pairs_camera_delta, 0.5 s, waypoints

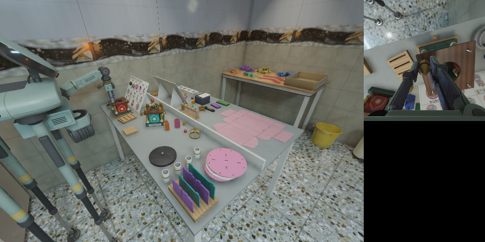R -607 -186 1328, 4 86 51, -38 -46 80, 23. Base. Camera 663, -4 -86 -51

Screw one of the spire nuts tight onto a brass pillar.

position x=+1 y=+16 z=+9 rotation rx=+0.0 ry=+0.1 rz=+0.0 grip=-10 | base forward=+0 left=+0 turn_left=+0.0
